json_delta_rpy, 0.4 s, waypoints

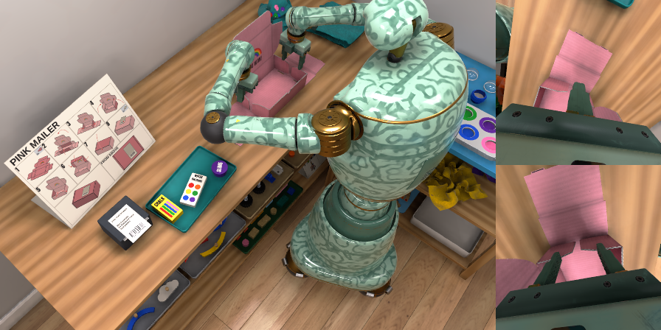R 522 -134 84, 2 1 -100, -99 -10 -2, 67. L 488 175 142, 0 0 -100, 95 33 0, 0. Base. Camera -286 890 1341, 39 -38 -84, -69 -72 0

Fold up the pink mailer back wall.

{"right": {"position": {"x": -0.4, "y": -1.3, "z": -10.4}, "rotation": {"roll": -0.4, "pitch": 0.9, "yaw": 0.1}, "grip": 0.62}, "left": {"position": {"x": -1.1, "y": 34.0, "z": -2.8}, "rotation": {"roll": 0.1, "pitch": 0.2, "yaw": 18.1}}}
